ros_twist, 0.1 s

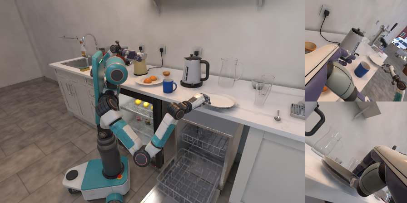R 667 -242 770, 75 32 -58, 53 22 82, 6, tips 15 40 119, 16 60 122, 4 61 123, -12 63 118, -28 60 108. L 281 251 953, 20 -92 -33, -98 -22 3, 93, tips 15 10 122, 21 -103 119, 4 -105 123, -13 -106 119, -28 -102 98. Camera 285 -1034 1232, 9 88 -47, 99 -12 -5

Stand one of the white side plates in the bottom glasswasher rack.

right_twist: {linear: {x: 0.000, y: 0.000, z: 0.000}, angular: {x: 0.00, y: 0.00, z: 0.00}}
right_gripper: {position: 0.019}
right_thumb: {thumb_x: 0.000, thumb_y: 0.000, thumb_z: 0.000}
right_index: {index_x: 0.000, index_y: 0.000, index_z: 0.000}
right_middle: {middle_x: 0.000, middle_y: 0.000, middle_z: 0.000}
right_ring: {ring_x: 0.000, ring_y: 0.000, ring_z: 0.000}
right_little: {little_x: 0.010, little_y: 0.001, little_z: 0.004}
left_twist: {linear: {x: 0.000, y: 0.000, z: 0.000}, angular: {x: 0.00, y: 0.00, z: 0.00}}
left_gripper: {position: 0.093}
left_thumb: {thumb_x: 0.000, thumb_y: 0.000, thumb_z: 0.000}
left_index: {index_x: 0.000, index_y: 0.000, index_z: 0.000}
left_middle: {middle_x: 0.000, middle_y: 0.000, middle_z: 0.000}
left_ring: {ring_x: 0.000, ring_y: 0.000, ring_z: 0.000}
left_little: {little_x: 0.000, little_y: 0.000, little_z: 0.000}
